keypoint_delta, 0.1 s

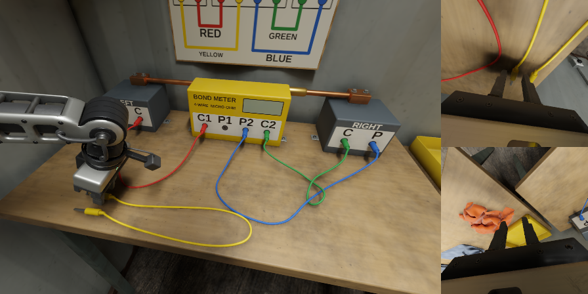R 466 212 41, 26 93 27, -72 0 69, 32. L -257 370 278, -38 92 5, -14 0 -99, 32. Base. Head 18 41. Camera 396, 0 65 76, 100 0 0

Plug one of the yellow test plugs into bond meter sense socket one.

R500500500 L496508501500501499500501499 B500500500 E501500
